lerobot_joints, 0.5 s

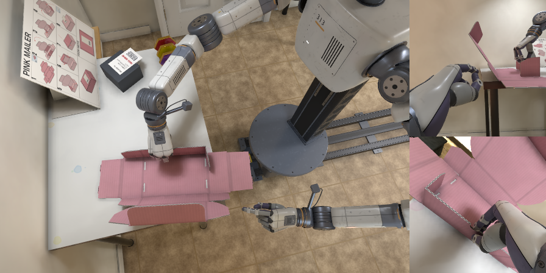R joints 68 12 -61 53 77 -69 -38, 677 -23 852, -2 -8 -100, 35 93 -8, 0, tips 12 35 123, 20 47 125, 5 47 123, -12 45 121, -28 49 109. L joints 16 68 -61 97 59 37 32, 508 276 792, 51 -70 -51, -75 -6 -66, 0, tips 33 -78 95, 29 -110 121, 6 -40 64, -10 -37 59, -22 -37 55. Torso joints 646. Camera 717 344 1761, -18 -36 -92, -87 49 -2
{"right_j1.pos": 68.5, "right_j2.pos": 11.8, "right_j3.pos": -60.8, "right_j4.pos": 53.4, "right_j5.pos": 77.5, "right_j6.pos": -68.9, "right_j7.pos": -38.0, "right_grip.pos": 0, "right_thumb_x.pos": 11.9, "right_thumb_y.pos": 34.7, "right_thumb_z.pos": 123.1, "right_index_x.pos": 20.3, "right_index_y.pos": 47.3, "right_index_z.pos": 124.6, "right_middle_x.pos": 5.0, "right_middle_y.pos": 47.2, "right_middle_z.pos": 122.5, "right_ring_x.pos": -12.1, "right_ring_y.pos": 45.1, "right_ring_z.pos": 120.5, "right_little_x.pos": -27.9, "right_little_y.pos": 48.9, "right_little_z.pos": 109.4, "left_j1.pos": 16.3, "left_j2.pos": 68.4, "left_j3.pos": -61.1, "left_j4.pos": 96.5, "left_j5.pos": 59.4, "left_j6.pos": 36.7, "left_j7.pos": 32.4, "left_grip.pos": 0, "left_thumb_x.pos": 32.6, "left_thumb_y.pos": -78.4, "left_thumb_z.pos": 94.5, "left_index_x.pos": 28.6, "left_index_y.pos": -109.7, "left_index_z.pos": 121.3, "left_middle_x.pos": 5.8, "left_middle_y.pos": -40.1, "left_middle_z.pos": 64.1, "left_ring_x.pos": -10.1, "left_ring_y.pos": -37.5, "left_ring_z.pos": 59.0, "left_little_x.pos": -22.0, "left_little_y.pos": -37.0, "left_little_z.pos": 55.1, "t1.pos": 646.3}

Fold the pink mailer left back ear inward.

{"right_j1.pos": 68.1, "right_j2.pos": 11.7, "right_j3.pos": -60.8, "right_j4.pos": 52.9, "right_j5.pos": 77.7, "right_j6.pos": -68.7, "right_j7.pos": -38.7, "right_grip.pos": 0, "right_thumb_x.pos": 14.3, "right_thumb_y.pos": 62.8, "right_thumb_z.pos": 111.1, "right_index_x.pos": 18.9, "right_index_y.pos": 28.5, "right_index_z.pos": 114.7, "right_middle_x.pos": 5.0, "right_middle_y.pos": 43.8, "right_middle_z.pos": 120.6, "right_ring_x.pos": -11.4, "right_ring_y.pos": 42.1, "right_ring_z.pos": 118.8, "right_little_x.pos": -27.1, "right_little_y.pos": 48.7, "right_little_z.pos": 108.7, "left_j1.pos": 43.5, "left_j2.pos": 73.3, "left_j3.pos": -77.7, "left_j4.pos": 102.6, "left_j5.pos": 28.9, "left_j6.pos": 8.0, "left_j7.pos": 43.0, "left_grip.pos": 0, "left_thumb_x.pos": 32.7, "left_thumb_y.pos": -78.3, "left_thumb_z.pos": 94.6, "left_index_x.pos": 28.8, "left_index_y.pos": -110.1, "left_index_z.pos": 121.4, "left_middle_x.pos": 5.9, "left_middle_y.pos": -40.2, "left_middle_z.pos": 64.5, "left_ring_x.pos": -10.4, "left_ring_y.pos": -38.0, "left_ring_z.pos": 59.0, "left_little_x.pos": -21.7, "left_little_y.pos": -37.0, "left_little_z.pos": 55.0, "t1.pos": 646.0}
